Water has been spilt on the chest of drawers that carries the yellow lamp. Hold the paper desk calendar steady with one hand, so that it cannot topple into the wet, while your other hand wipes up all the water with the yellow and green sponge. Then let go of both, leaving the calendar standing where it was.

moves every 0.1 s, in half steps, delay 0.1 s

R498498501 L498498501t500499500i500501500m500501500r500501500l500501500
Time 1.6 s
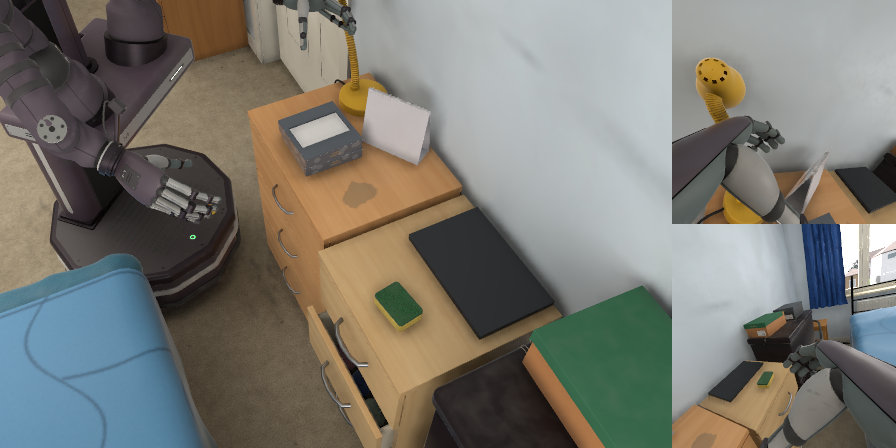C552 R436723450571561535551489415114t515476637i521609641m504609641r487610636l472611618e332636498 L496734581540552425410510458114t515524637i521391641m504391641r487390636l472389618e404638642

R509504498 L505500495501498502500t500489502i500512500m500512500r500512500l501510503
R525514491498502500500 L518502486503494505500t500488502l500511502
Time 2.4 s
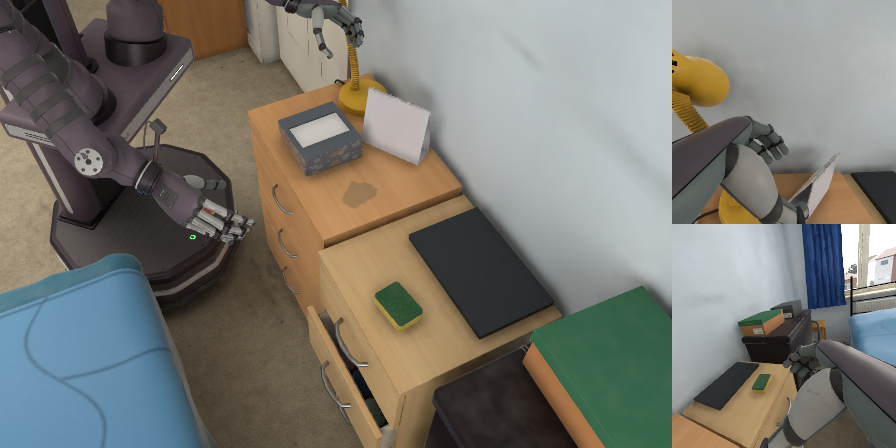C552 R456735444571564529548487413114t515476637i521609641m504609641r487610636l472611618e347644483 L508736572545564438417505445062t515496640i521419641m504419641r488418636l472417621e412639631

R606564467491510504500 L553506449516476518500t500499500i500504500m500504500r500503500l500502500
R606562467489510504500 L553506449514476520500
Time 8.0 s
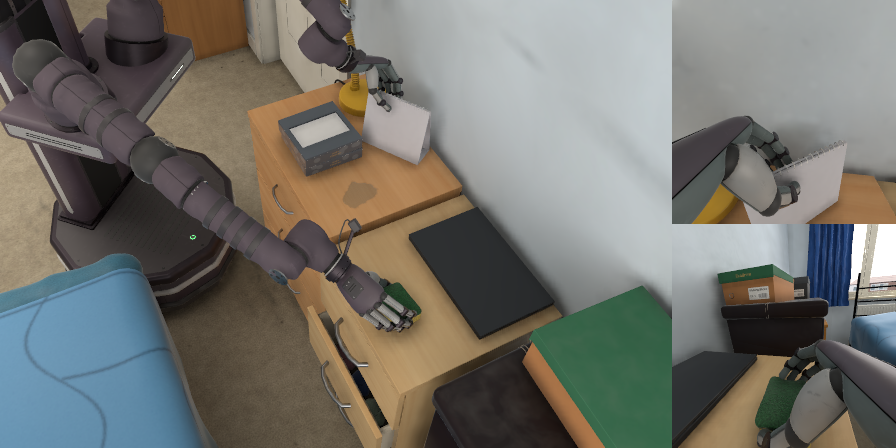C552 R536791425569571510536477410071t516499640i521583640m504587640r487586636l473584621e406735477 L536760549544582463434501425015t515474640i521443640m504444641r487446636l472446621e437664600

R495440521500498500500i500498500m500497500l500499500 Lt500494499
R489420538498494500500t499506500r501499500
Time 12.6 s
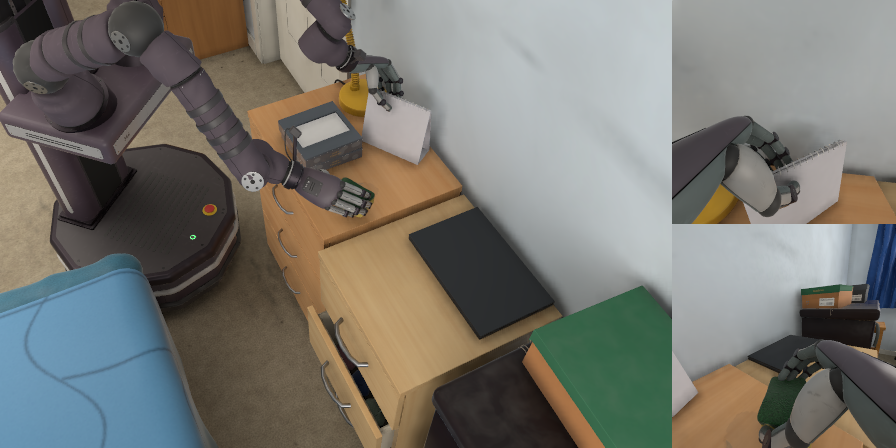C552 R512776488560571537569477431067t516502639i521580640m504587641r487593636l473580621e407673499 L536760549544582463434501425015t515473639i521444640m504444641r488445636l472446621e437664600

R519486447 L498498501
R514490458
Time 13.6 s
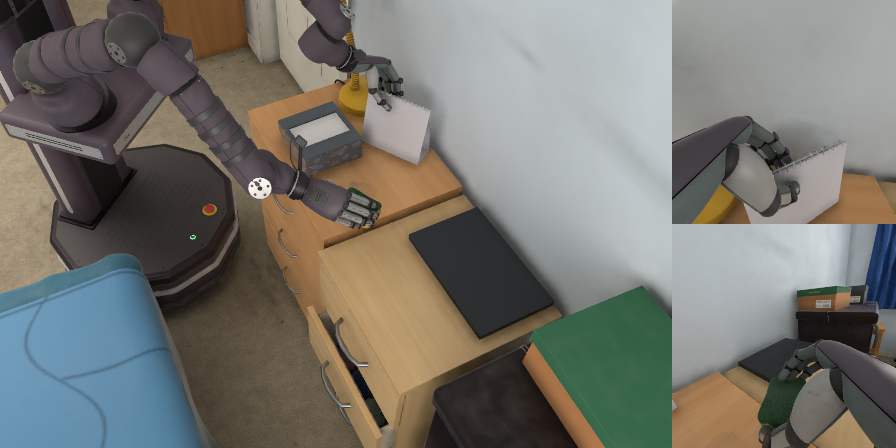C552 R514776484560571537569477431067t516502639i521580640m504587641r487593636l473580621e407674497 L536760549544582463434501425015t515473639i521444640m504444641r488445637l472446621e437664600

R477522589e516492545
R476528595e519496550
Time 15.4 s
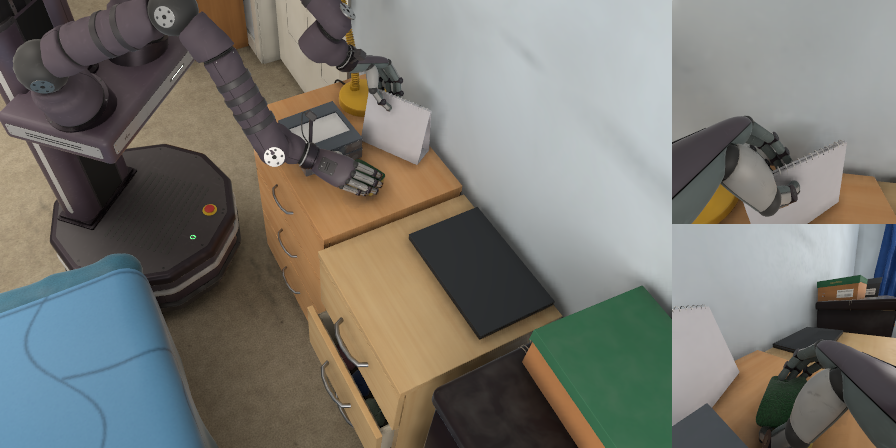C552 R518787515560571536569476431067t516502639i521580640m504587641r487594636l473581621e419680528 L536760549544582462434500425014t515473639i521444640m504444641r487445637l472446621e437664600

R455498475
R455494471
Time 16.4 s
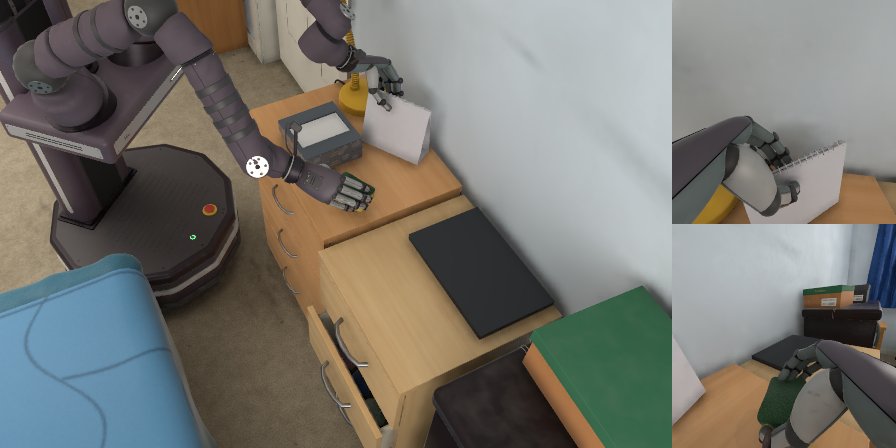C552 R512776492560571537569477431067t516502639i521580640m504587641r487594636l473580621e412672513 L536760549544582462434501425014t515473639i521444640m504444641r487445637l472446621e437664600

R502488447
R502490457
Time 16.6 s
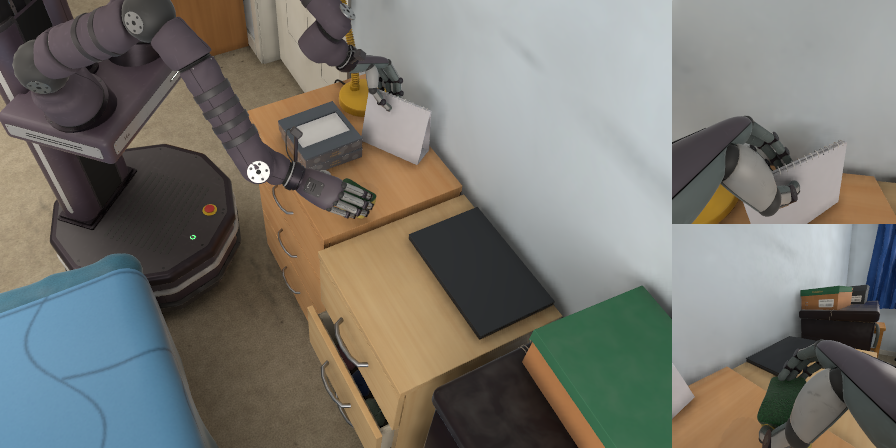C552 R512775487560571537569477431067t516502639i521580640m504587641r487594636l473580621e411672510 L536760549544582462434501425014t515473639i521444640m504444641r487445637l472446621e437664600

R502492474
hold
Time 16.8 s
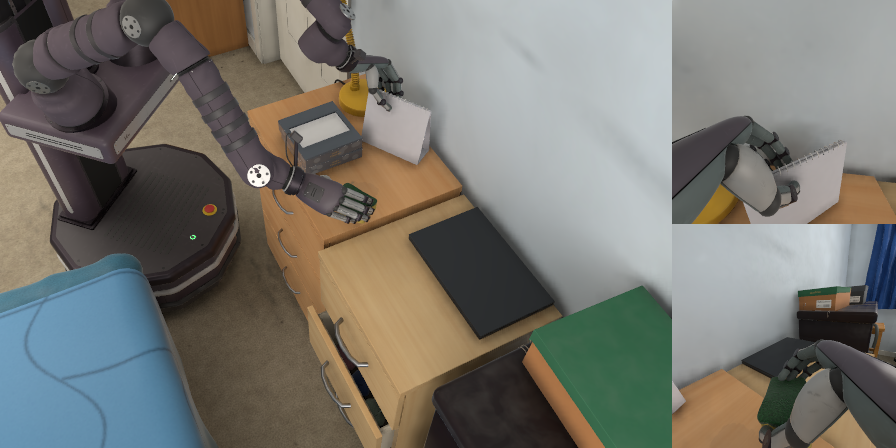C552 R512774484560571537569477431067t516502639i521580640m504587641r487594636l473580621e411673508 L536760549544582462434501425014t515473639i521444640m504444641r487445637l472446621e437664600

hold
R498498500
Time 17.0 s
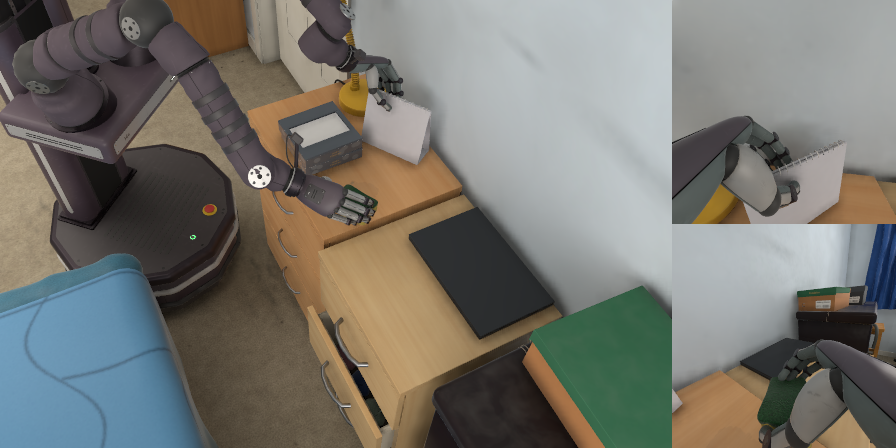C552 R512774484560571537569477431067t516502639i521580640m504587641r487594636l473580621e411673508 L536760549544582462434501425014t515473639i521444640m504444641r487445637l472446621e437664600

hold
hold
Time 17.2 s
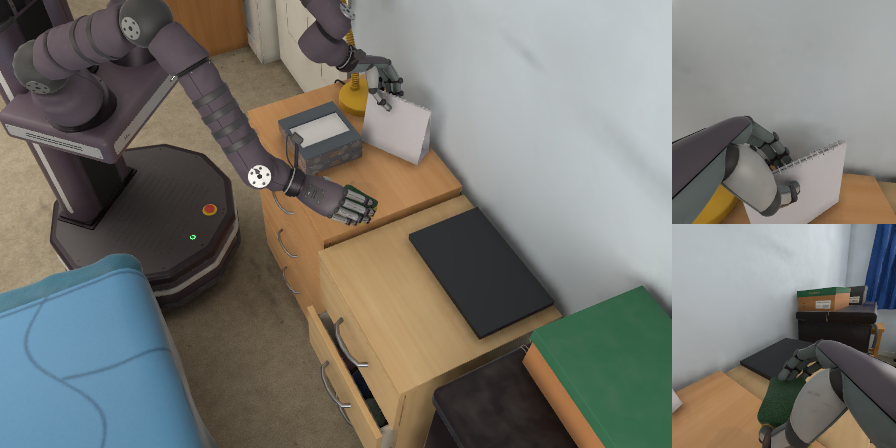C552 R512774483560571537569477431067t516502639i521580640m504587641r487594636l473580621e411673508 L536760549544582462434501425014t515473639i521444640m504444641r487445637l472446621e437664600

Lr500502500
hold
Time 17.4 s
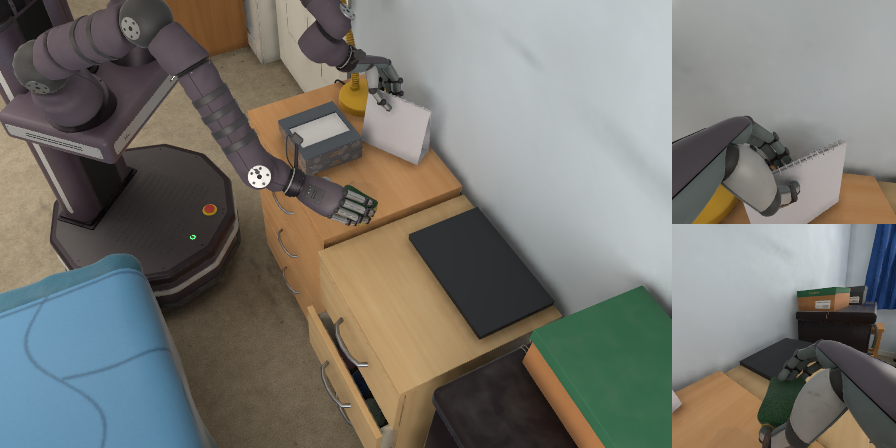C552 R512774483560571537569477431067t516502639i521580640m504587641r487594636l473580621e411673508 L536760549544582462434501425014t515473639i521444640m504444641r487445637l472446621e437664600

R498500501
hold
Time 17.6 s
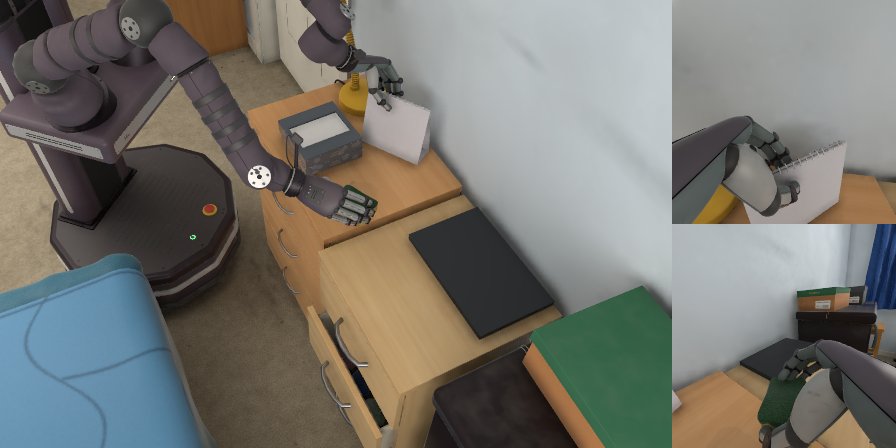C552 R512774483560571537569477431067t516502639i521580640m504587641r487594636l473580621e411673508 L536760549544582462434501425015t515473639i521444640m504444641r487445637l472446621e437664600

hold
R498498500
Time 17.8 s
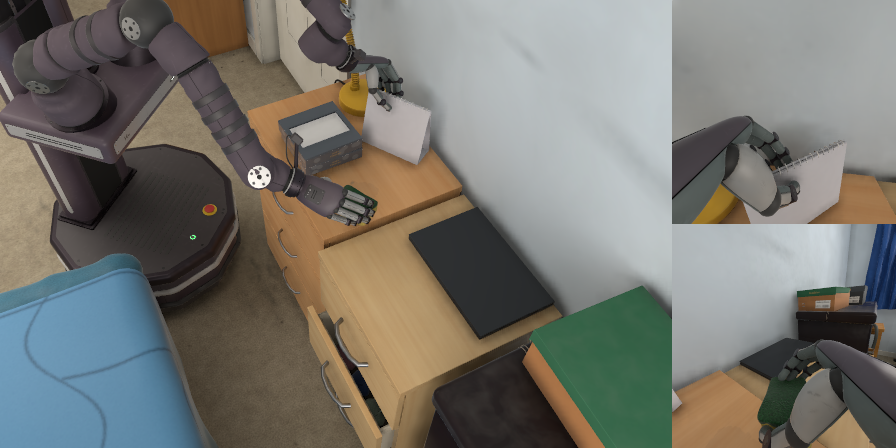C552 R512775483560571537569477431067t516502639i521580640m504587641r487594636l473580621e411673508 L536760549544582463434501425015t515473639i521444640m504444641r487445637l472446621e437664600

hold
hold
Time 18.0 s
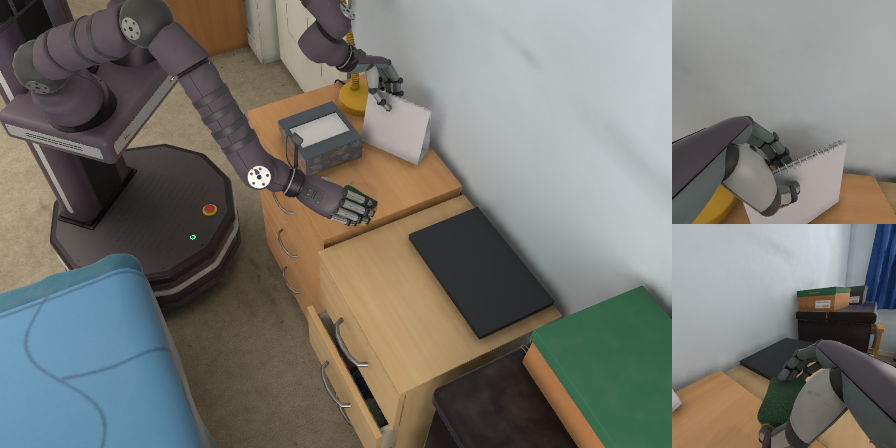C552 R512775483560571537569477431067t516502639i521580640m504587641r487594636l473580621e411673508 L536760549544582463434501425015t515473639i521444640m504444641r487445637l472446621e437664600

R494502515498496500500
R489506530498490500500
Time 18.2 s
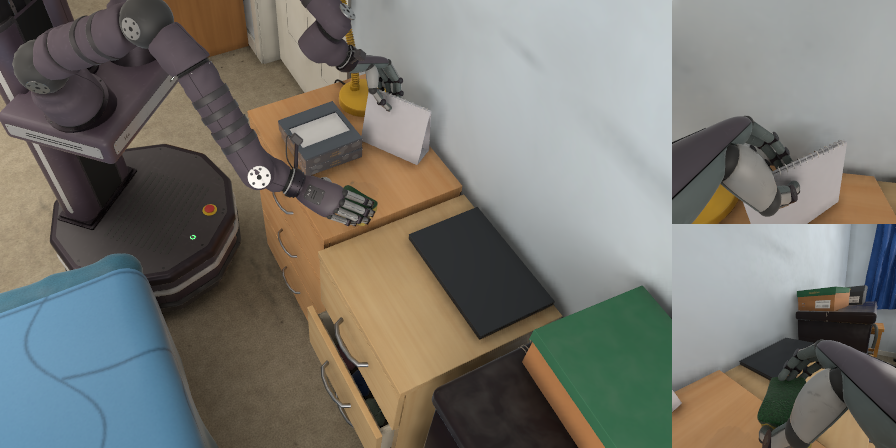C552 R512775484560571537569477432067t516502639i521580640m504587641r487594636l473580621e411673508 L536760549544582463434501425015t515473639i521444640m504444641r487445637l472446621e437664600

R482512549499480498500
R478516560497474497500
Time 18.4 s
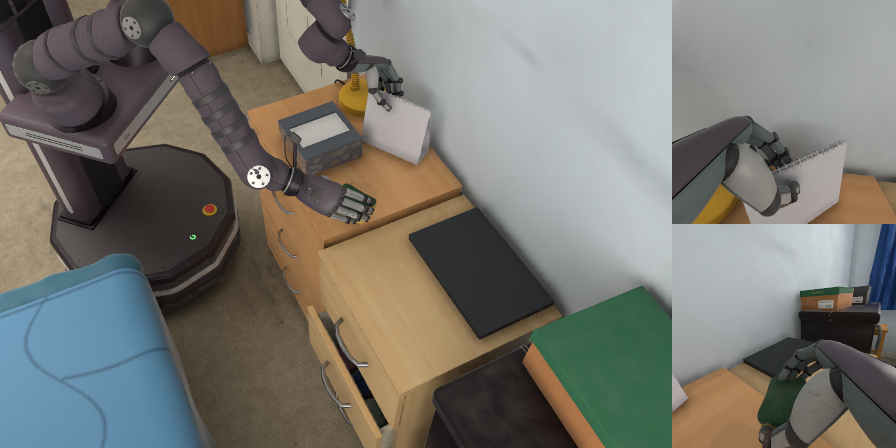C552 R511776487558571539572476435067t516502639i521580640m504587641r487594636l473580621e411673509 L536760549544582463434501425015t515473639i521444640m504444641r487445637l472446621e437664600

R474522574497466497500
R470526583497464497500 Lr501502499
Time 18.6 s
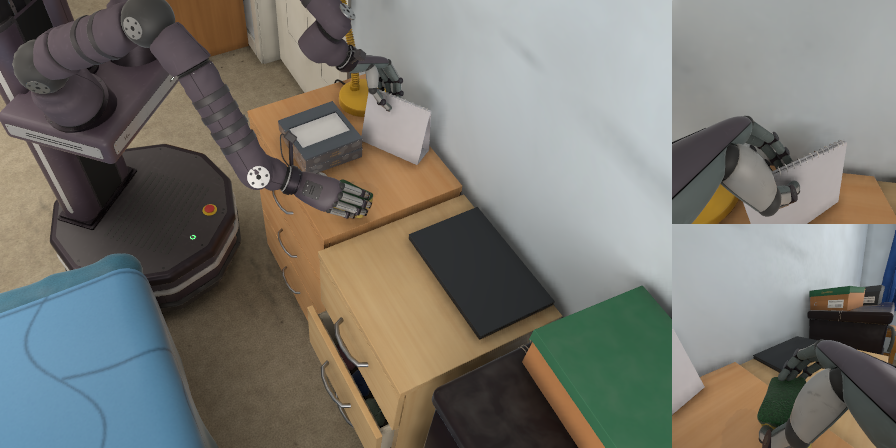C552 R509777493555571543578475442067t516502639i521580640m504587641r487594636l473580621e412673509 L536760549544582463434501425015t515473639i521444640m504444641r487445637l472446621e437664600

R471532581497468497500
R473536572499476498500
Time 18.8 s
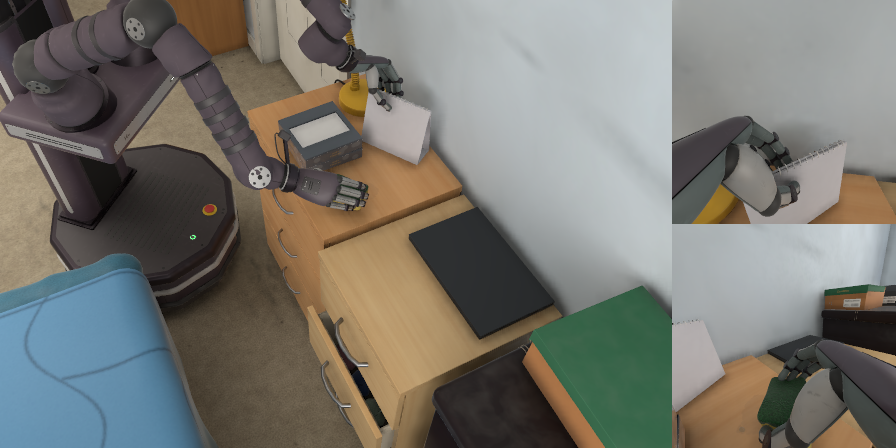C552 R506780501551571548583474451067t516502639i521580640m504587641r487594636l473580621e413675510 L536760549544582463434501425015t515473639i521444640m504444641r487445637l472446621e437664600

R480538557
R488536542500494500500
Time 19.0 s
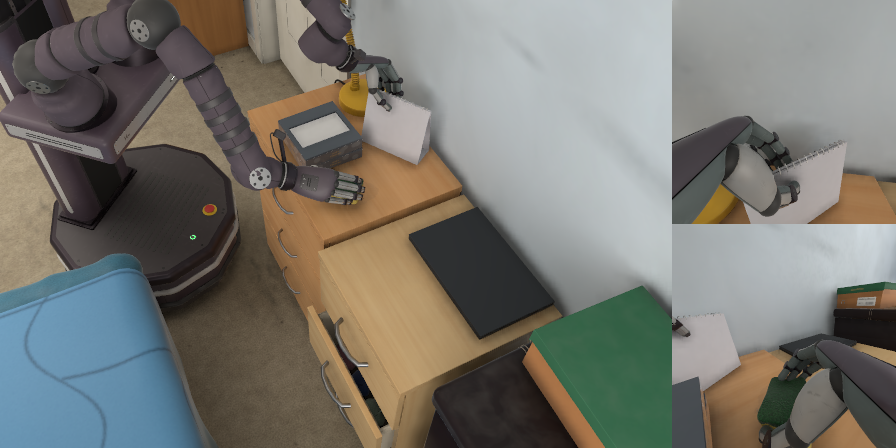C552 R504784506549571550585473455067t516502639i521580640m504587641r487594636l473580621e414676511 L536760549544582462434501425015t515473639i521444640m504444641r488445637l472446621e437664600

R498526534
R509516531
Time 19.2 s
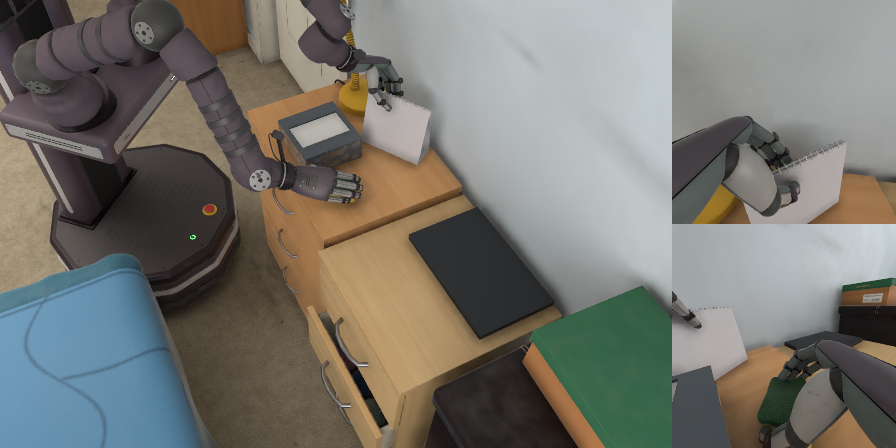C552 R504786509549571551586473456067t516502639i521580640m504587641r487594636l473580621e415678512 L536760549544582462434501425015t515473639i521444640m504444641r488445637l472446621e437664600

R517508531
R524506528
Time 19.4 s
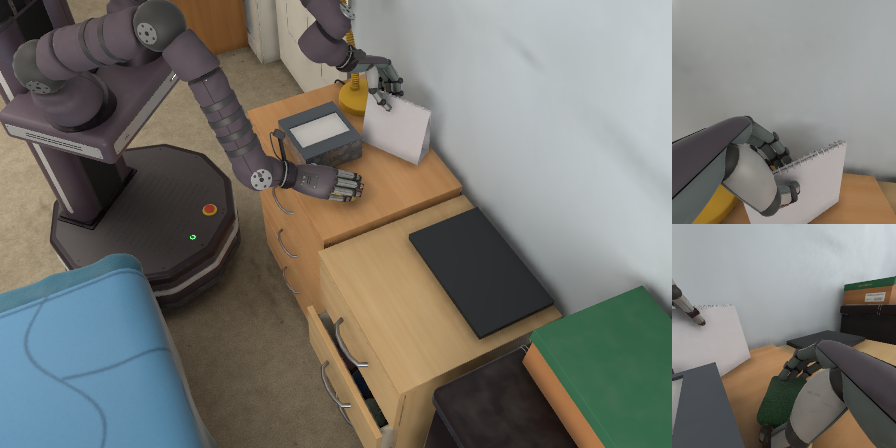C552 R505787512549571551586473456066t516502639i521580640m504587641r487594636l473581621e416679513 L536760549544582462434501425015t515473639i521444640m504444641r488445637l472446621e437664600

R529504525
R531502524
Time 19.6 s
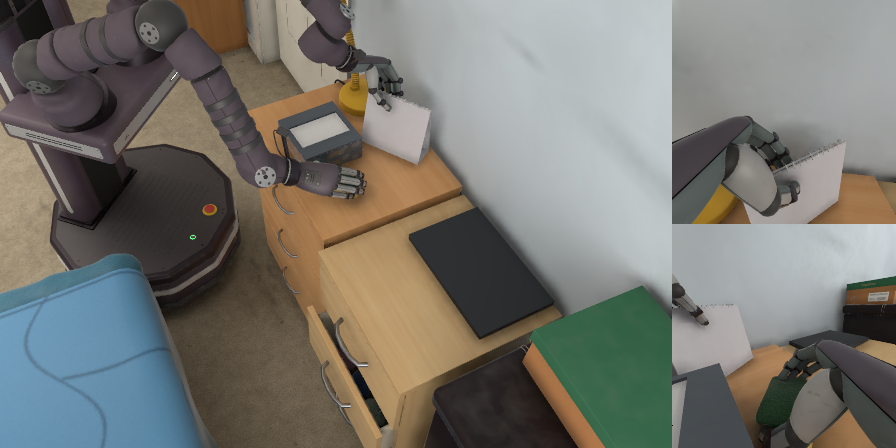C552 R507787514549571551586473456066t517502639i521580640m504587641r487594636l473581621e416679514 L536760549544582462434501425015t515473639i521444640m504444641r488446637l472446621e437664600

R532502522
R527502517
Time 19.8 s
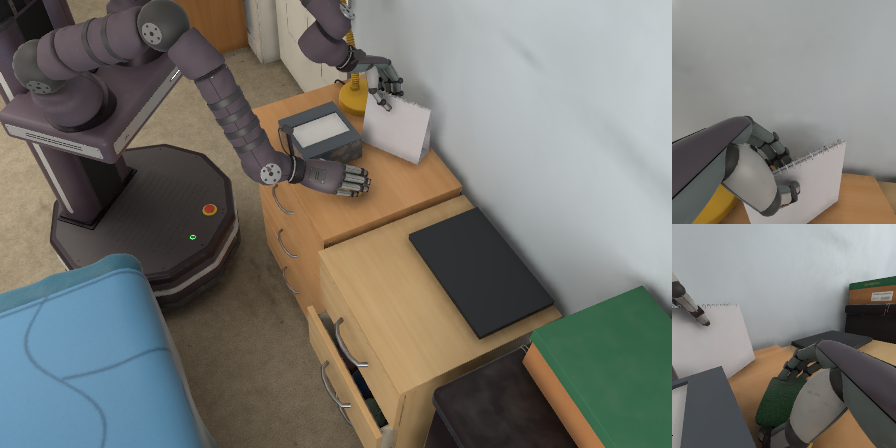C552 R510787515548571551586473456066t517502639i521580640m504587641r487593636l473581621e417680515 L536760549544582462434501425015t515473639i521444640m504444641r488446637l472446621e438664600

R507502506 L498498500
R487502493
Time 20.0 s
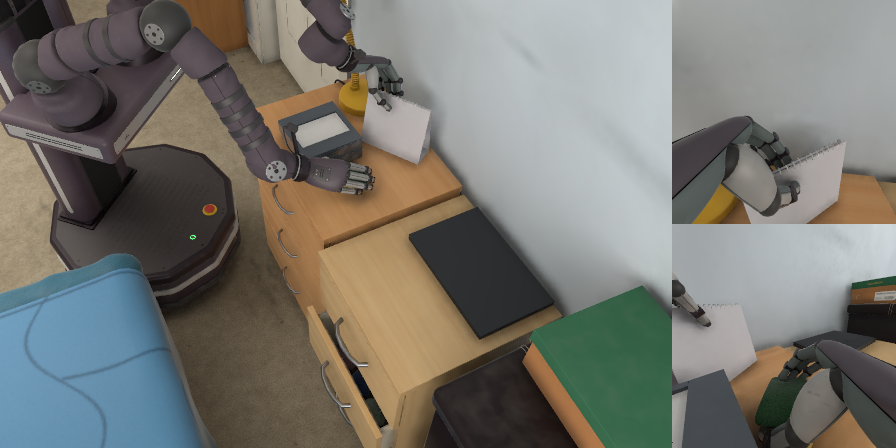C552 R512787516548571551586473456066t517502639i521580640m504587641r487593636l473581621e417681516 L536760549544582462434501425015t515473639i521444640m504444640r488446637l472446621e438664600

R471502483
R464502477
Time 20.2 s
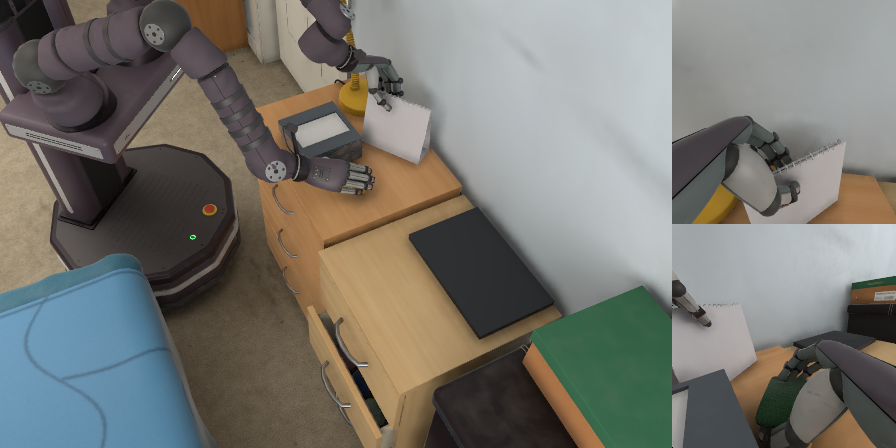C552 R510787516549571551586473456066t517502639i521580640m504587641r487594636l473580621e417680515 L536760549544582463434501425015t515473639i521444640m504444641r488446637l472446621e437664600

R465496475
R470488470
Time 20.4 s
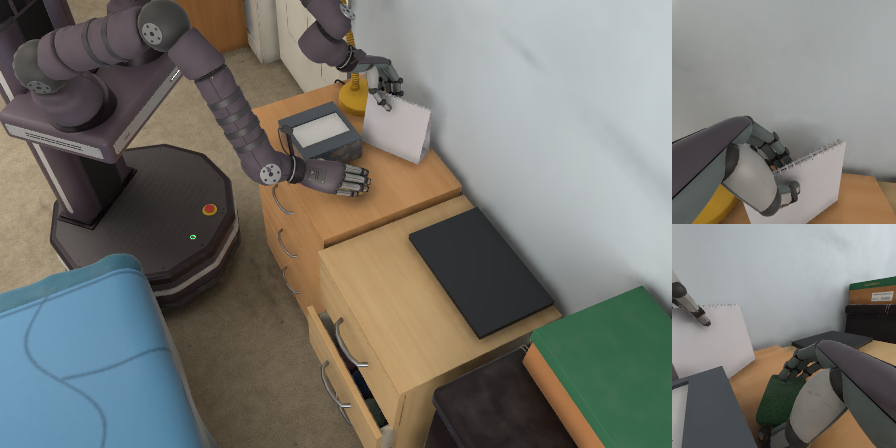C552 R507787514549571551586473456067t517502639i521580640m504587641r487594636l473580621e416679514 L536760549544582462434501425015t515473639i521444640m504444640r488446637l472446621e437664600

R485466459500504500500r500499500 L498498501
R500444447502510500500
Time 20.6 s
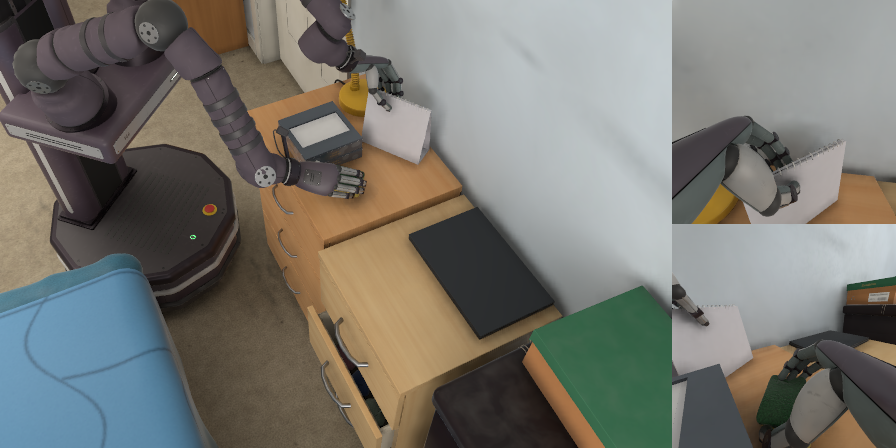C552 R505785511549571550585473456067t516502639i521580640m504587641r487594636l473580621e415678513 L536760549544582462434501425015t515473639i521444640m504444640r488446637l472446621e437664600

R514442431501520502500
R521452419503530503500
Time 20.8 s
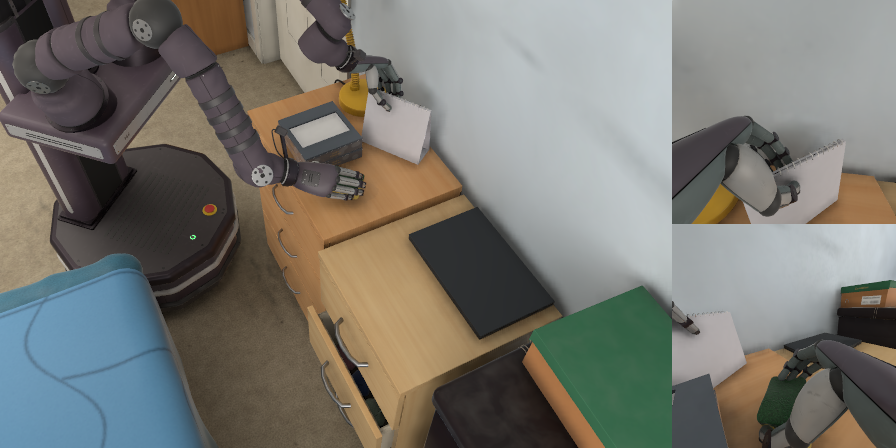C552 R506780505551571549583473452067t516502639i521580640m504587641r487594636l473580621e413674511 L536760549544582462434501425015t515473639i521444640m504444641r488446637l472446621e437664600

R522468415503534503500
R521478419503534503500
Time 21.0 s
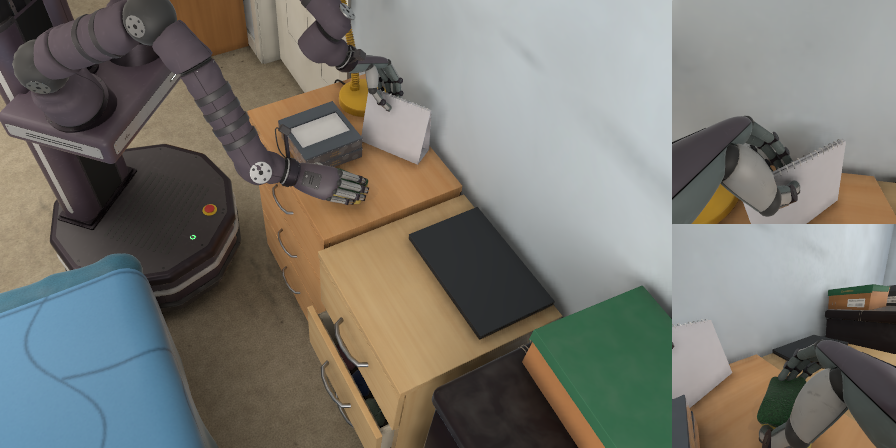C552 R509777498555571544578475443067t516502639i521580640m504587641r487594636l473580621e412673510 L536760549544582462434501425015t515473639i521444640m504444640r488446637l472446621e437664600

R518484430501530502500
R516486440502526500500
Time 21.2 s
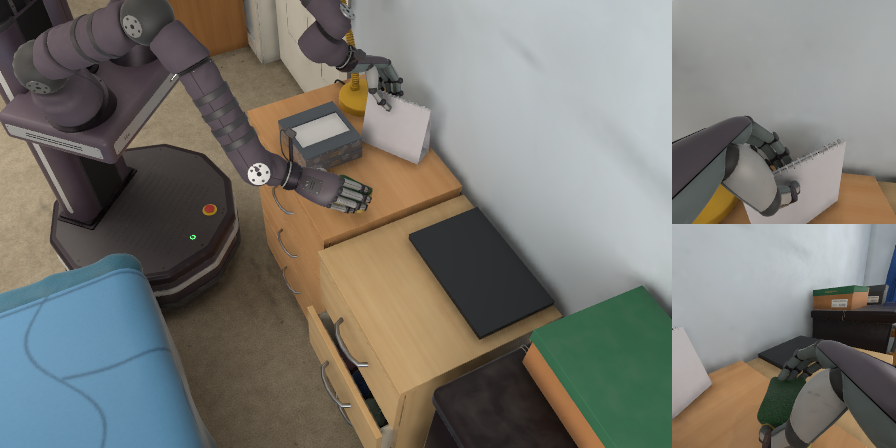C552 R511776491558571540573476436067t516502639i521580640m504587641r487594636l473580621e411672509 L536760549544582462434501425015t515473639i521444640m504444640r488446637l472446621e437664600

R513488452502520500500
R509490461500514500500
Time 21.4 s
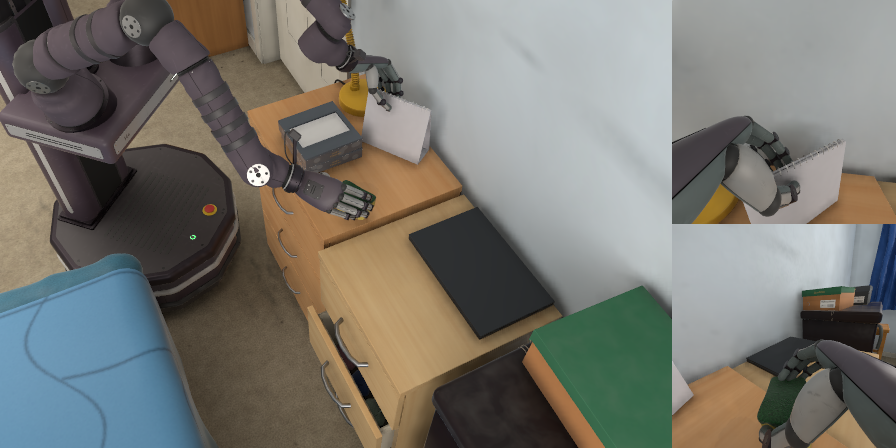C552 R512775486560571536569477431067t516502639i521580640m504587641r487594636l473580621e411672509 L536760549544582462434501425015t515473639i521444640m504444640r488446637l472446621e437664600

R506494475500508500500
hold
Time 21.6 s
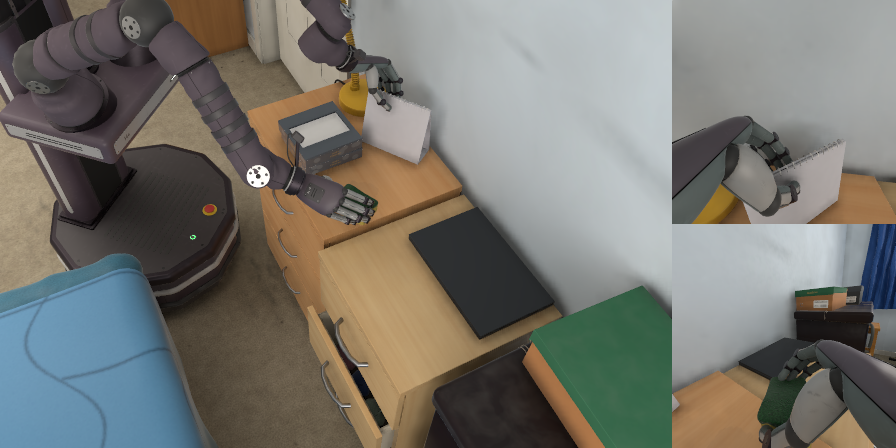C552 R513774483561571534566477429067t516502639i521580640m504587641r487594636l473580621e411673508 L536760549544582462434501425015t515473639i521444640m504444641r488446637l472446621e437664600

hold
hold
